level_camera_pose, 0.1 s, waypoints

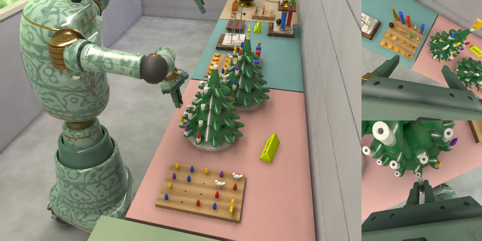R -12 778 1191, 27 95 -15, -48 0 -88, 13. L 100 497 1593, 50 87 -1, 0 -1 -100, 110. Base. Camera 901, 0 59 81, 100 1 0
R497695548527595485452500412013 L525624648550587499500499400110 B500500500

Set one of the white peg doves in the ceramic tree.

R503697546528595485451501413007
